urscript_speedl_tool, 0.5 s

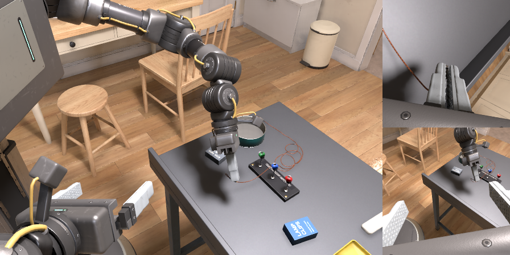R -120 391 297, 26 44 86, 96 -24 -17, 110. L 117 670 560, 20 79 -58, -23 -54 -81, 5. Camera 778, 0 67 75, 100 0 0

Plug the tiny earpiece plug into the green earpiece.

speedl(in_tool([0.000, 0.000, 0.000, 0.00, 0.00, 0.00]), a=5) # right
rq_move(0) # right
speedl(in_tool([0.053, -0.046, -0.054, -0.15, -0.09, -1.11]), a=5) # left
rq_move(255) # left
